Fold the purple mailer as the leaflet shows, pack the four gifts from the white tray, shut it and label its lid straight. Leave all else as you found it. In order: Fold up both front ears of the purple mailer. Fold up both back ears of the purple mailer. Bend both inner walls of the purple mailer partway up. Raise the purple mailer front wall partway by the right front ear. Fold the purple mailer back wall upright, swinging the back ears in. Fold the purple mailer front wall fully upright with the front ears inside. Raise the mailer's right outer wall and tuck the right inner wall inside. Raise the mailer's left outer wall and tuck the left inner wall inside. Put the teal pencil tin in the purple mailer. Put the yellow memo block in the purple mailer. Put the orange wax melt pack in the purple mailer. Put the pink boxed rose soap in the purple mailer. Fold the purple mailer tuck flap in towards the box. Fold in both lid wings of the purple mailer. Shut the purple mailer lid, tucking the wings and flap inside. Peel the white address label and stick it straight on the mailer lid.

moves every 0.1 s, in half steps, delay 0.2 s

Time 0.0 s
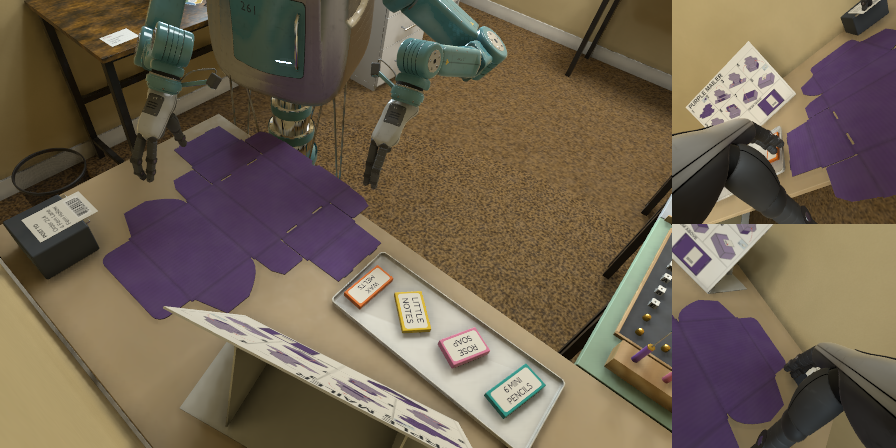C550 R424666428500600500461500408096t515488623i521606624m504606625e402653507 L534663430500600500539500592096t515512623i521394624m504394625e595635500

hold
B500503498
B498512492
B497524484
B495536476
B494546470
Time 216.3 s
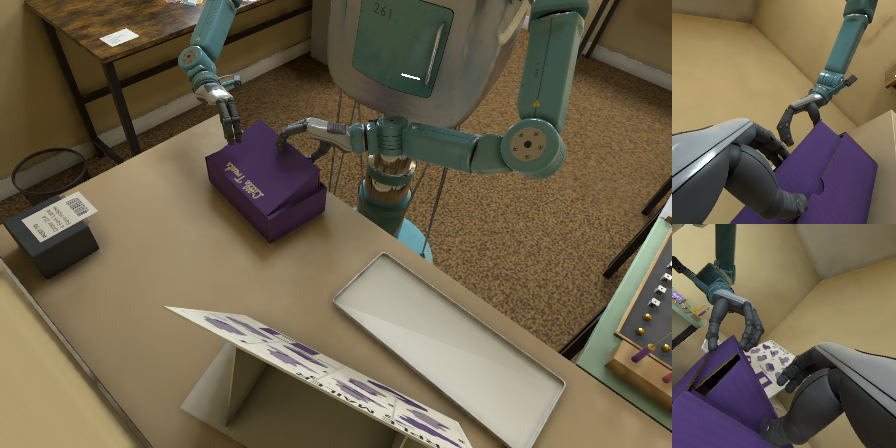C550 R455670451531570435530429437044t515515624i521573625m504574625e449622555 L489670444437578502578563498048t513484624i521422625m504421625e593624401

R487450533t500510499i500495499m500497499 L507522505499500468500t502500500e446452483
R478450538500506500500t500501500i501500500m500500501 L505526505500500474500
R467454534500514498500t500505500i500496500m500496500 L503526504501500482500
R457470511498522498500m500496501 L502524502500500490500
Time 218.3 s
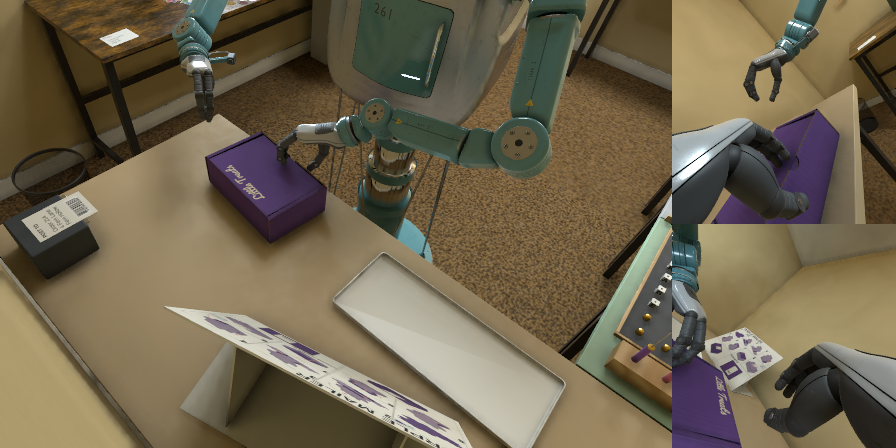C550 R442656455517569430516427433026t515526624i521567626m504567625e448612565 L491679445465594501594535496048t515484624i521422625m504421625e590627404

Lm501503501e508514513
Le521532529
Le529544542
Le529546550
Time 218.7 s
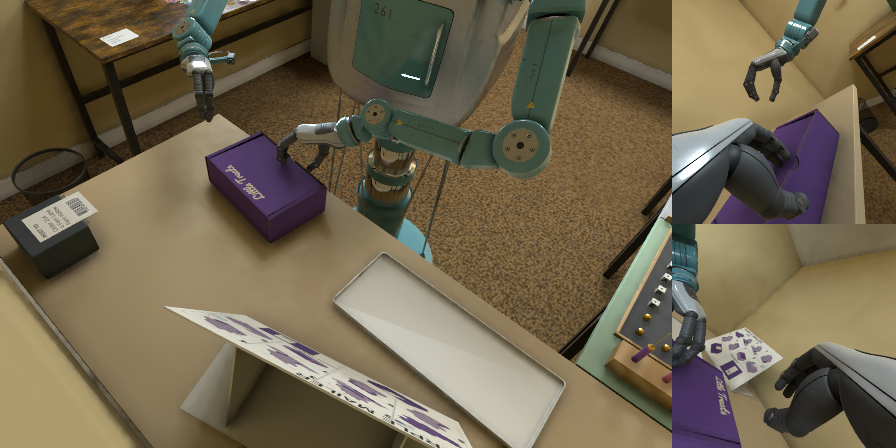C550 R442656455517569430516428433026t515526624i521567626m504567625e448612565 L491679445465594501594535496048t515484624i521422625m504421625e592628406

Le525544555
Le522542557
R498502498 Lt500499500i500501500m500504500e520540560
R482504487500512500500 L507490493t500495500i500505500m500506500e518522537
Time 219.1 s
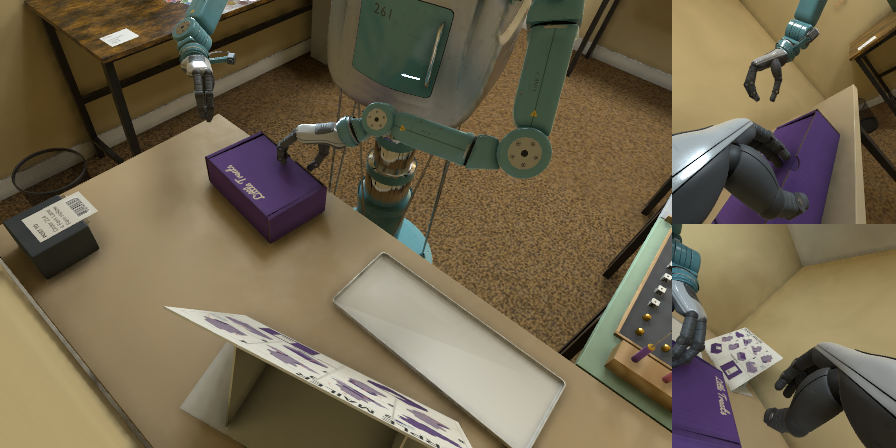C550 R442656455517569430516428433026t515526624i521567626m504567625e448612565 L491678445465594501593535497047t515484624i521422625m504422626e599639418

R460508468500526500500 L514466486
R448510456500536500500 L513446471499502496500t500495500i500505500m500506499
R445512452498538500500 L510446460499508492500t500496500i500504500m500506500
R443512453498538502500 L499454445496516487500t500496500i500504500m500506500
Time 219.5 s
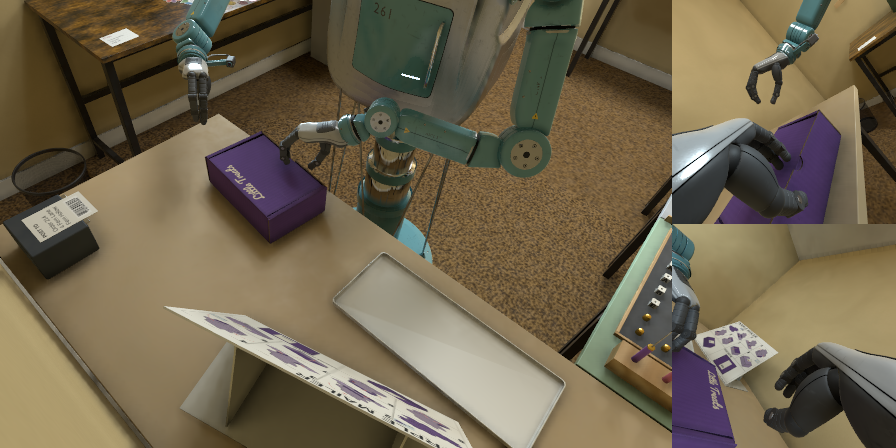C550 R438657452511569428510427432026t515526624i521567626m504567625e449615564 L493675444465594501594535497040t515481624i521425625m504427626e602642422

R443512453498538502500 L489468433495522481500t500496500i500504500m500505500
R446512454500540500500 L481474424494526477500t500495500i500504500m500506500
R446510454500540500500 L481476422494528475500t500495500i500504500m500506500
R443510453498538500500 L481476424494528475500t500495500i500504500m500505500
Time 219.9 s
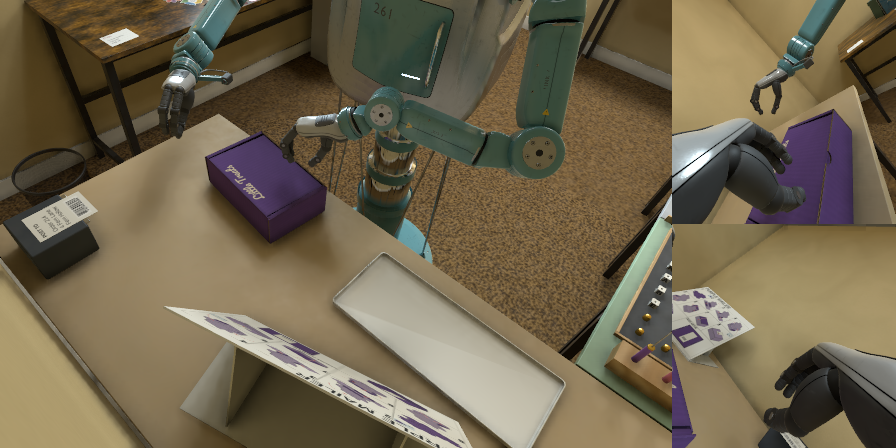C550 R425660442491568427492427432026t515526624i521567626m504567625e453625557 L493666434474597502596526486030t516476625i521430625m504433626e597631407

R443510453498538502500 L482476426496528474500t500495500i500504500m500506500
R445510452498538502500 L480478426496528474500t499495500i500504500m500506500
R445510450498538500500 L480478426494526477500t499495500i500504500m500506500
R443516449498538500500 L488482449495520485500t500495500i500504500m500506500
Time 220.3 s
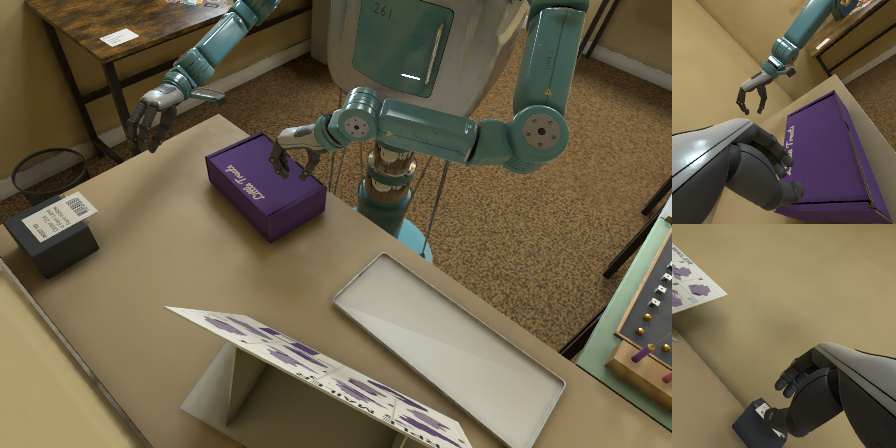C550 R413662432471568432474426438026t515526624i521567626m504567625e460637545 L490661417493600500594507466018t516471625i521435625m504440626e586614396

R441524449500536502500 L494492479t500495500i500505500m500506500
R450538454500526502500 L499500496500502498500t500495500i500505500
R461548460500514500500 Lt500495500i500505500
R468554467500506500500 L500500502t500495500i500505500
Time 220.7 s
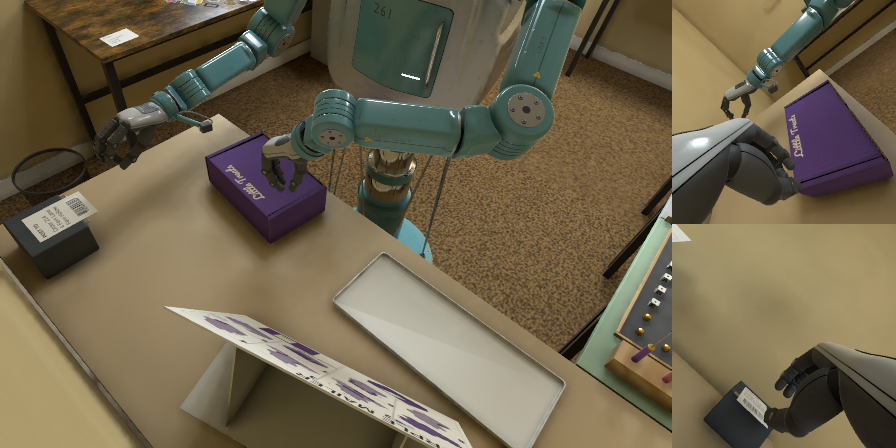C550 R400666421454567442458426448026t515526624i521567626m504567625e471645522 L487658406504600498588495453006t515465625i521440625m504447626e577607395

R473554472 Lt500495500i500505500
R486540478 Li500505500
Lt500494498i500503499m500502499
Lt501486494i499508496m500504497
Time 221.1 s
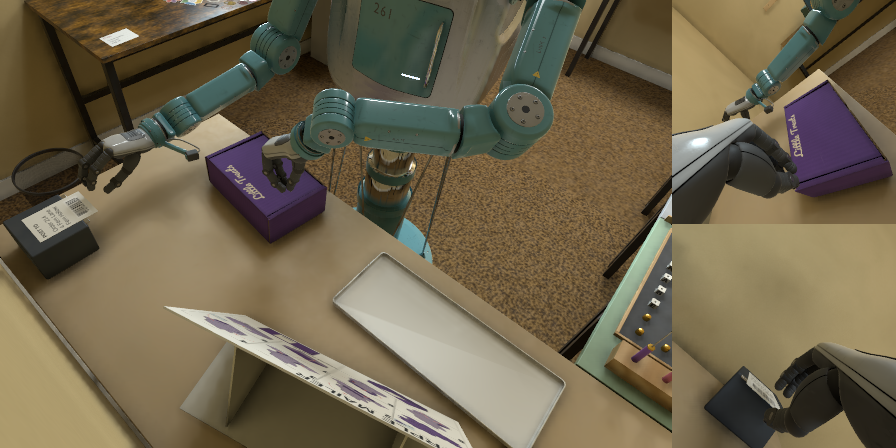C550 R392676414450567445455426450026t515526624i521567626m504567625e474643502 L487658406505600498588495453000t515459625i521446626m504450626e576607395

R498500502 Lt501489496i499506497m500503498
Lt501494498i500503499m500501499
Lt501497499i500502499
hold
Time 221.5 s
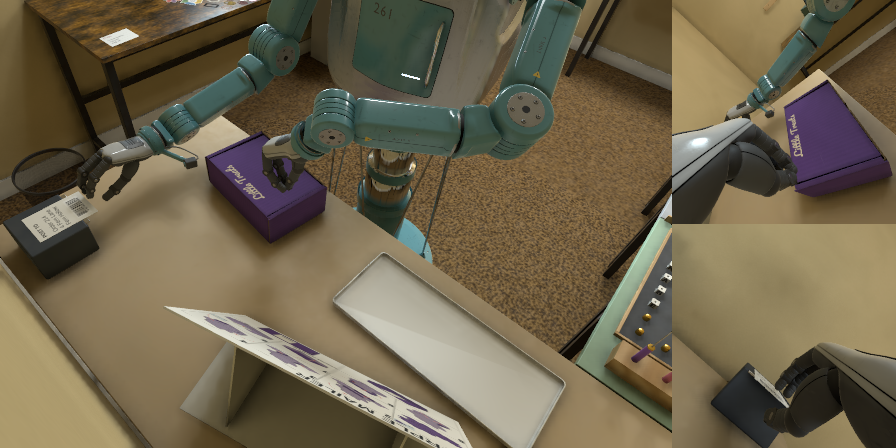C550 R392678413450567445455426450026t515526624i521567626m504567625e474642499 L488658407505600497588495453000t515456624i521447625m504451625e576607395

Lm500501500
hold
L502500502t500497499
hold
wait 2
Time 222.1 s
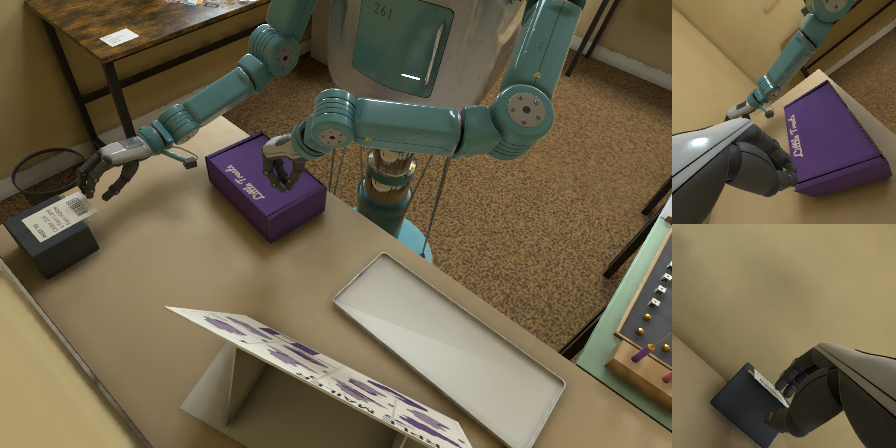C550 R391678413450567445455426450026t515526624i521567626m504567625e474642499 L488658407505600498588495453000t515457624i521447625m504450625e577607395

R493500493
R488500486
R483500483
R483502485
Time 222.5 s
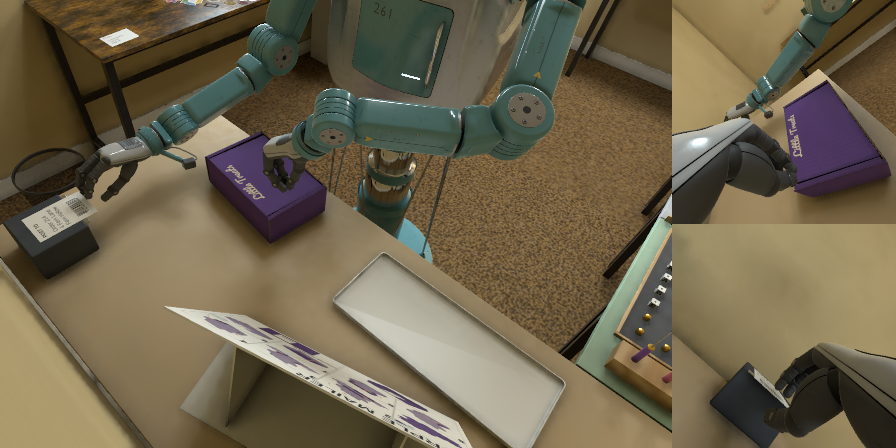C550 R391678412450567445455425450026t515526624i521567626m504567625e473641498 L488658407505600497588495453000t515457624i521447625m504450625e577607395

R483502485
R486500486
R492500489
R497500496
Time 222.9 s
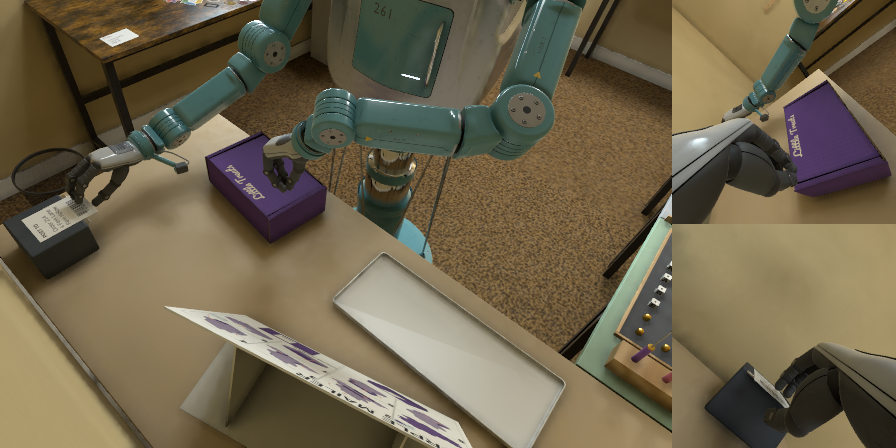C550 R387679408450567445455425450026t515526624i521567626m504567625e469637493 L488658407505600497588495453000t515457624i521447625m504450625e577607395

hold
hold
hold
Rt500505500i500494500m500495500
hold
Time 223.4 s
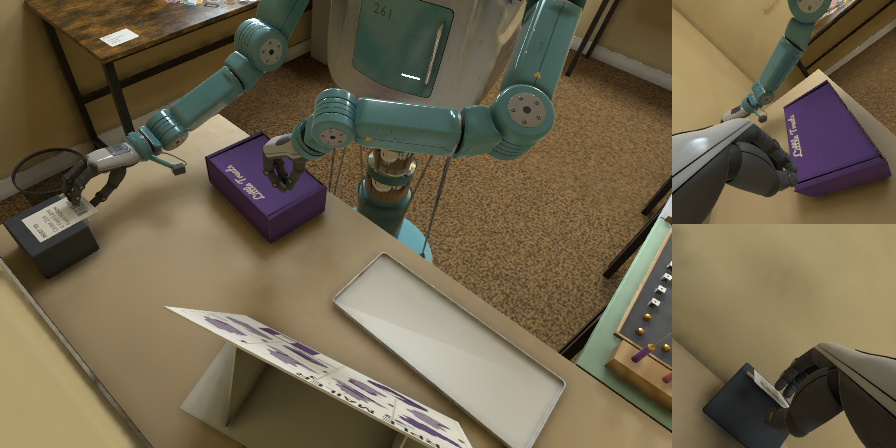C550 R386679408450567445455426450026t515526624i521567626m504567625e467635491 L488658407505600498588495453000t515457624i521447625m504450625e577607395

Rt500505500i500494500m500495500
Rt500504500i500494500m500495500 Li500502500
Rt500504500i500494500m500495500
Rt500504500i500494500m500495500
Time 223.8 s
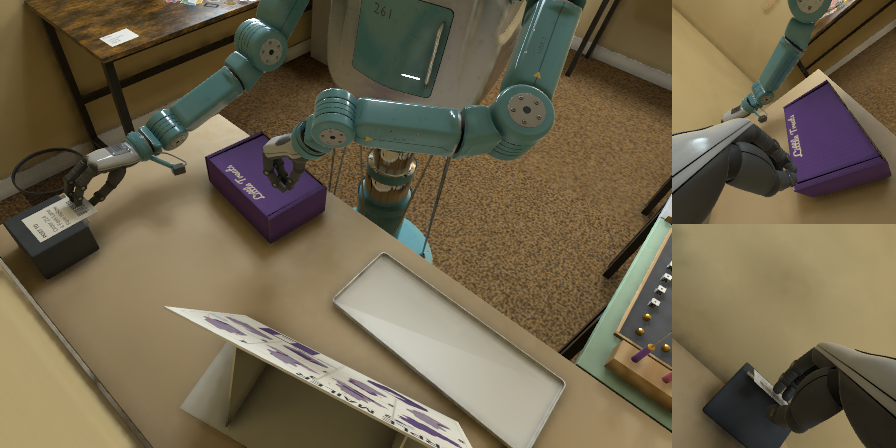C550 R386679408450567445455426450015t515531624i521561626m504562625e467635491 L488658407505600498588495453000t515457624i521447625m504450625e577607395

Rt500504500i500493500m500495500
Rt500505500i500498499m500495500 Li499503499
Rt500505500m500495500
Rt500504499i500494498m500499499
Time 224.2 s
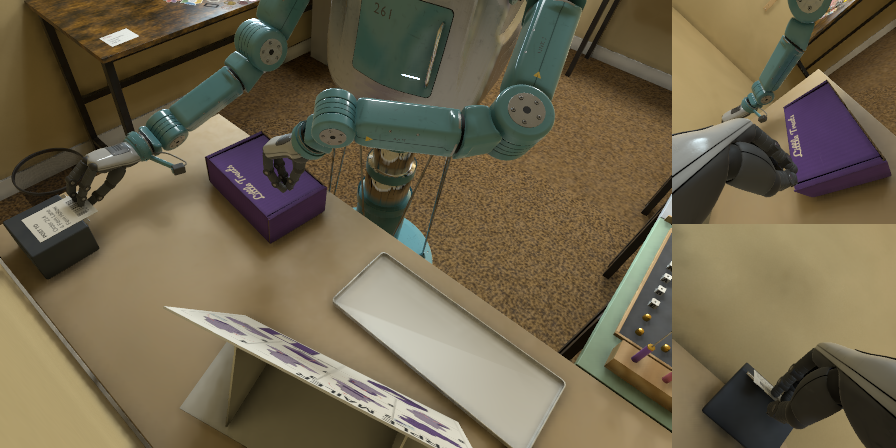C550 R386678408450567445455425451005t515535625i521555627m504556625e467635491 L488658407505600498588495453000t515457624i521447626m504450625e577607395

Rt501510496i499490497m500497498
Rt501517493i499486495m501494496
Rt502519493i499486495
hold
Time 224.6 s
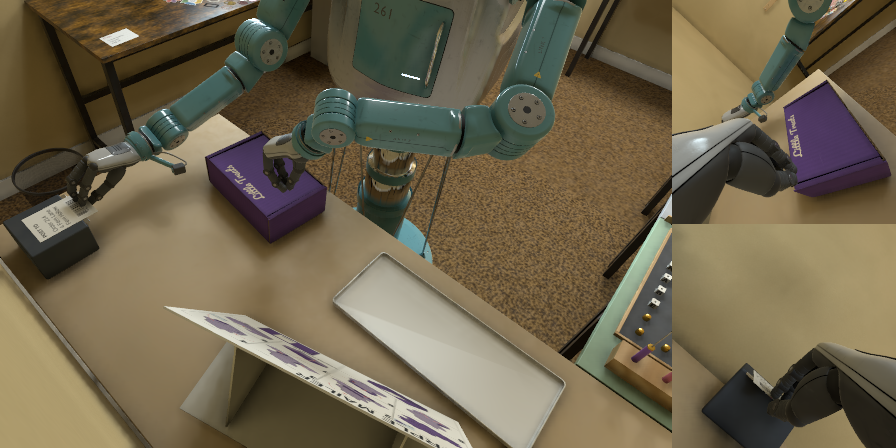C550 R386678408450566445456425451003t515536625i521552626m504555625e467635491 L488658407505600498588495453000t515457624i521447626m504450625e577607395

hold
Ri498486494 Li500502499
Rt501517493m500496499
hold
R500500500
R502492500
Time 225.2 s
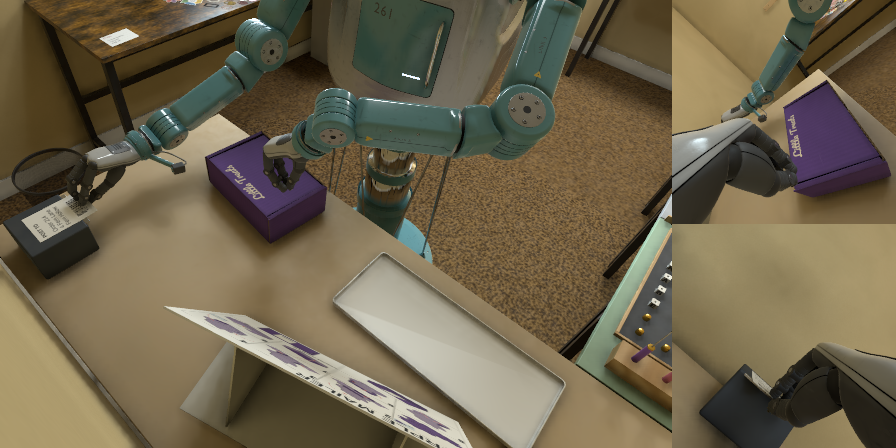C550 R386678408449566444456425451000t516537624i522551626m505553624e467635491 L488658407504600497588495453000t515457624i521447625m504450625e577607395

R500480498
R497470494 Li500503499
R492460489 L500498500
R488454486t501513495i497487494
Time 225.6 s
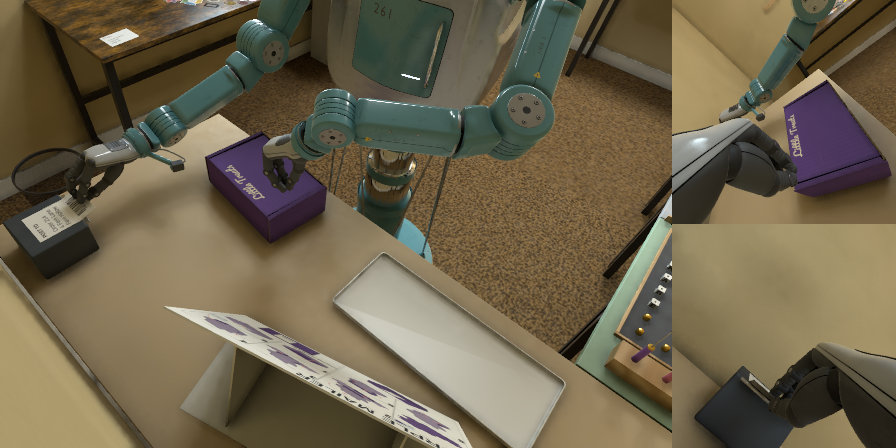C550 R386675407450567445455425451000t516540623i522550625m505552624e468637493 L488658407505600498588495453000t515457624i521447625m504450625e577607395

R480450479
R476444476
R480436477
R489432486t504512496
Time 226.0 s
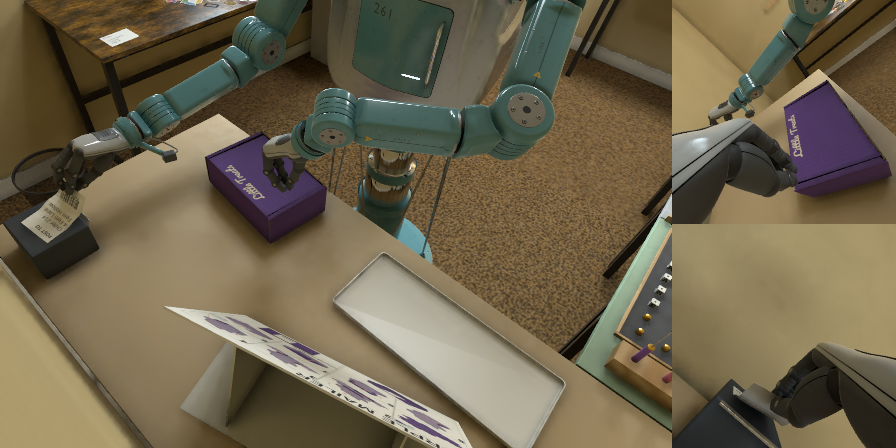C550 R384666405450567445455426450000t514541623i520550625m505553625e465635494 L488658407505600498588495453000t515457624i521447625m504450625e577607395

R519442503500502500500e483512545
R552458520498504498500e509534563
R581478533497506496500e537548567
R594490539498506498500e559552559
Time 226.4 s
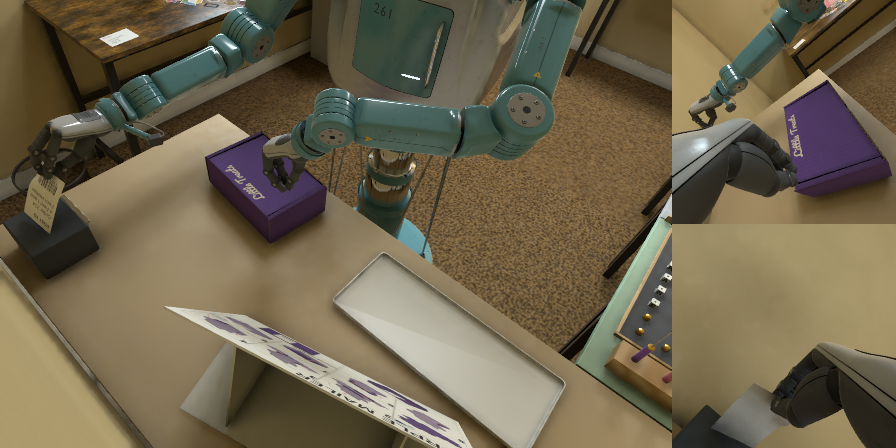C550 R382653402449567446455426451000t514541623i519550625m505553625e459634498 L488658407505600498588495453000t515457624i521447625m504450625e577607395

R598498542496506499500e574550553
R596500543496506499500e577544548
R595498545498508498500e563532552
R595498545498508498500e550522557
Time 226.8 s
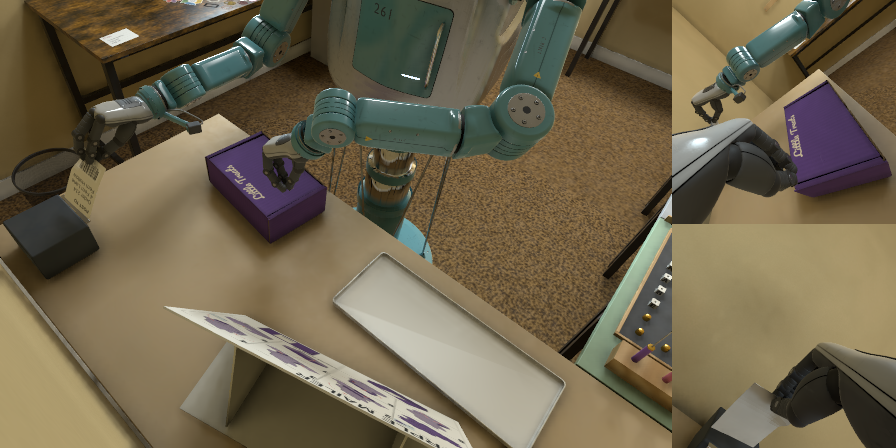C550 R401650410449567446451426454000t514541623i519550625m505553625e470644511 L488658407505600498588495453000t515457624i521447625m504450625e577607395

R594498543498506498500e544516558
R596500541498506498500e545514553
R596500541498508498500e541510552
R596500543498508498500i500486494e537504551
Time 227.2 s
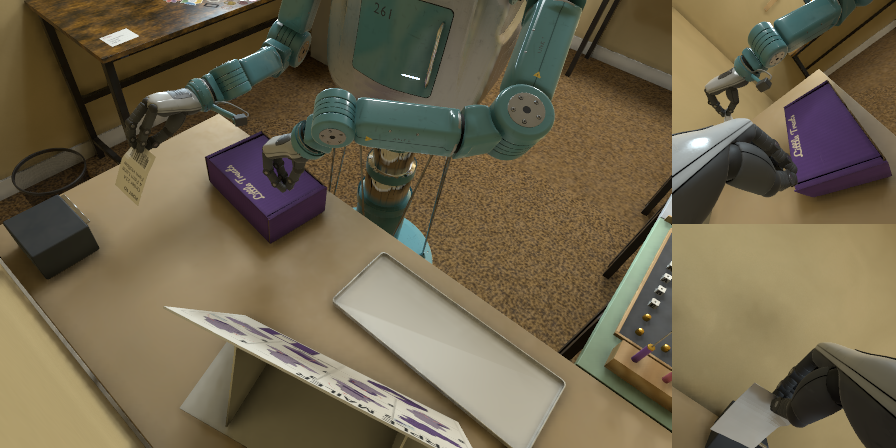C550 R421650419447567448448426458000t514541623i519550625m505553625e482649523 L488658407505600498588495453000t515457624i521447625m504450625e577607395

R596498543498506498500e535502549
R596498543498506498500e530500544
R596500541498506498500e537498538
R596500541498508498500e532496535
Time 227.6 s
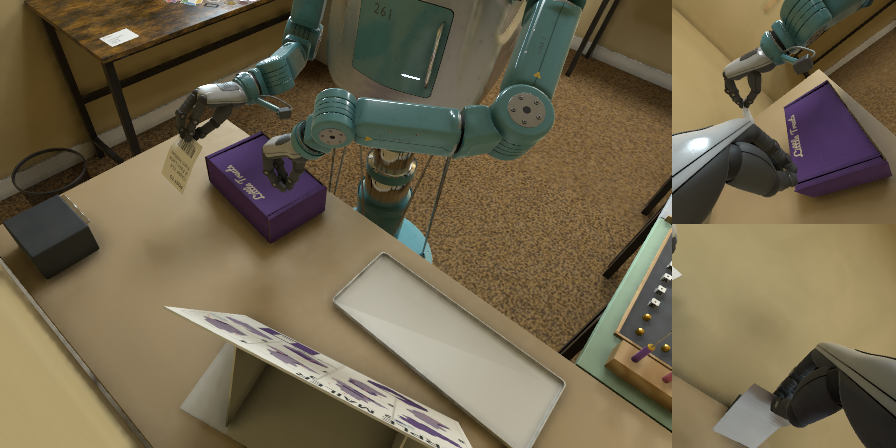C550 R442650428446567449444426462000t514540623i517550625m505553625e490651534 L488658407505600498588495453000t515457624i521447625m504450625e577607395

R598500540498508498500e536496531
R594502541498506498500t506512495i502485493e525496528
R579516536498504498500e522496525
R559528527498504500500e524494520
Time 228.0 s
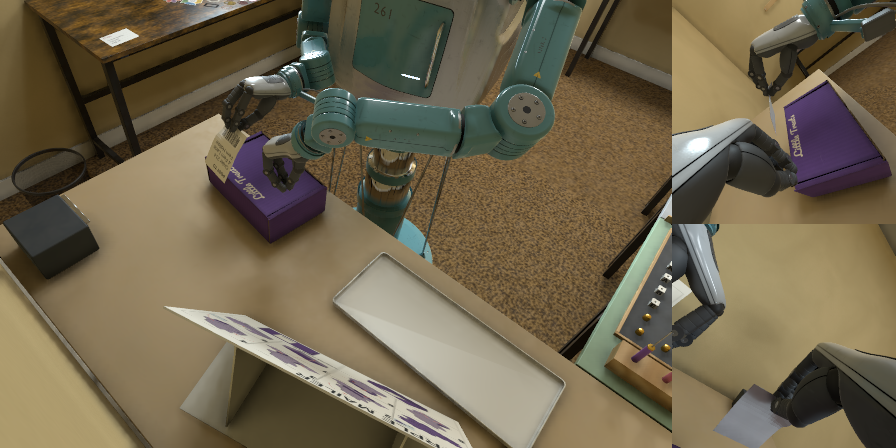C550 R462649437444567451441426466000t513540623i517549625m505553625e497650542 L488658407505600498588495453000t515457624i521447625m504450625e577607395

R533522513t503513496i499488494
R513510504
Ri496490495
Ri494493497
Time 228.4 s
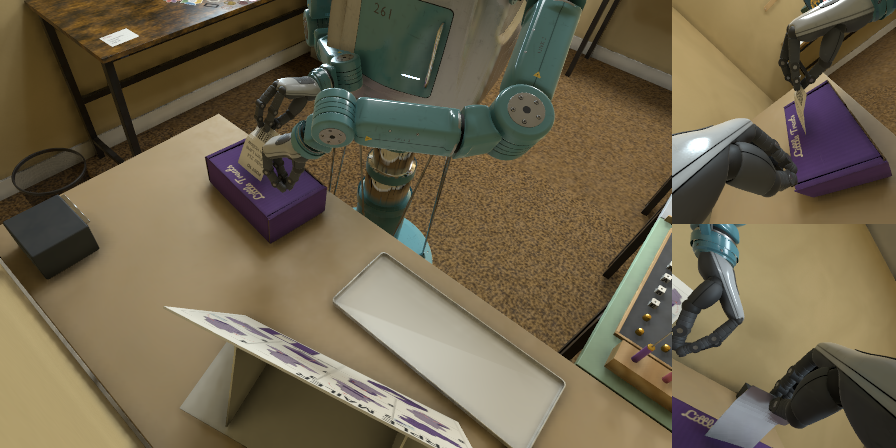C550 R475653443443566451440426470000t516539623i523547625m505553625e501649546 L488658407505600497588495453000t515457624i521447625m504450625e577607395

Rt502507498i496495498m500497499
R500498500t503505498i499494497m500499499
Rt502503499i499495498
R500498498t502503499i499497499
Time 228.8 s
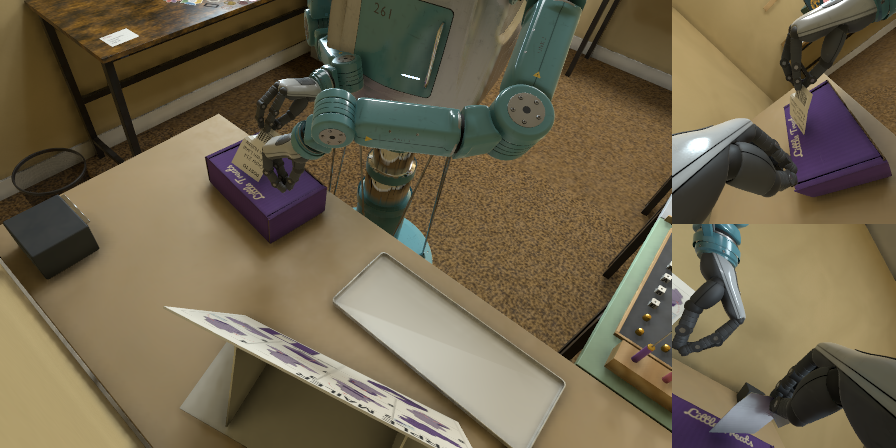C550 R475653443443567451440426469000t515540624i521548625m504554625e501649546 L488658407505600498588495453000t515457624i521447625m504450625e577607395

Rt502502499i500498499
hold
Rt501502500
Ri500498500
